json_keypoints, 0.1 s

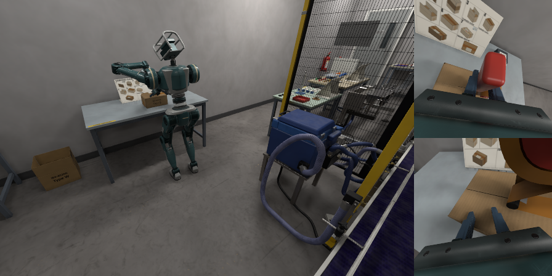R 445 126 895, 67 43 -60, 54 -84 0, 38. L 519 119 1102, 72 -21 -66, 2 -94 33, 22. Base. Camera -1573 641 1503, 73 -46 -51, -53 -85 0
{"right": {"points": [365.0, 74.6, 967.0, 429.8, 150.7, 894.4, 461.2, 102.0, 894.6]}, "left": {"points": [432.2, 144.4, 1181.1, 519.5, 99.0, 1109.3, 518.7, 138.5, 1095.5]}, "base": [0.0, 0.0, 0.000]}

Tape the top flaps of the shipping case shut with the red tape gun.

{"right": {"points": [366.5, 75.1, 961.1, 430.4, 150.0, 886.6, 461.8, 101.3, 887.0]}, "left": {"points": [432.3, 171.3, 1174.4, 518.8, 134.9, 1098.9, 518.4, 153.7, 1092.0]}}
